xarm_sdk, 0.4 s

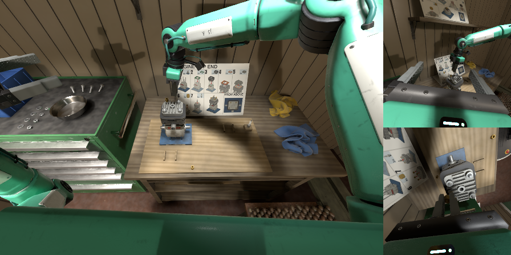R 633 99 272, 1 12 -99, -100 7 0, 12. L 416 352 481, 79 -61 -7, -61 -78 -10, 110. Base. Head 2 50. Camera 132 6 641, 63 2 -77, 4 -100 0
right.set_servo_cartesian([632.6, 98.8, 271.8, -179.9, 6.7, -94.2])
right.set_gripper_position(93)
left.set_servo_cartesian([416.1, 352.4, 480.6, -125.8, -83.1, -92.1])
left.set_gripper_position(850)
base.move(0.0, 0.0, 0.0)
head.move(2.4, 50.3)

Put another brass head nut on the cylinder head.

right.set_servo_cartesian([577.5, 74.6, 264.8, -180.0, 6.7, -94.2])
right.set_gripper_position(4)
left.set_servo_cartesian([415.7, 352.0, 480.9, -125.3, -83.0, -92.6])
